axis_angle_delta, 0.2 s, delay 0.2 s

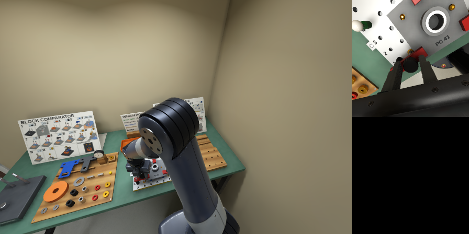R 369 229 64, 0 0 -100, -33 -94 0, 35. Base. Camera 24 132 706, 76 -20 -61, -25 -97 0

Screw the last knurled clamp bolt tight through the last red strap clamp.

position: 0.0 -0.1 0.0; rotation: 0.00 0.00 1.00 55.5
base: 0.0 0.0 0.0
